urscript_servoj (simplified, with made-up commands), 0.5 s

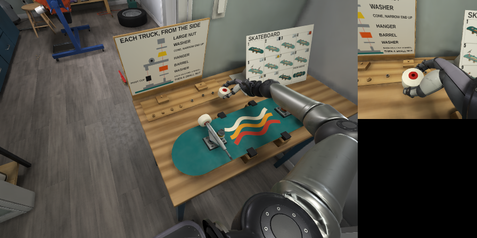R joints 83 82 76 68 -29 -29 -9, 543 -468 116, 36 61 -70, 87 -50 0, 48, tips 13 7 105, 20 68 105, 5 68 105, -8 34 49. Torso joints 789. Base. Head -25 52. Camera 119 -35 635, 56 -26 -79, -42 -91 0
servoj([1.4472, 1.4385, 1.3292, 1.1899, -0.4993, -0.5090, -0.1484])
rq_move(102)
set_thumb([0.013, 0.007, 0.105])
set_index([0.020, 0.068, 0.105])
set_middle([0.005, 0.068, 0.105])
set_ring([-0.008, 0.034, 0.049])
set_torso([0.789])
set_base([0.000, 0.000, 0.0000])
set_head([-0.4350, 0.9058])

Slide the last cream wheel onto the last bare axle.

servoj([1.4882, 1.4523, 1.3235, 1.2038, -0.5580, -0.5274, -0.0921])
rq_move(150)
set_thumb([0.014, 0.021, 0.104])
set_index([0.019, 0.060, 0.105])
set_middle([0.005, 0.060, 0.104])
set_ring([-0.009, 0.036, 0.047])
set_base([0.000, -0.001, -0.0001])
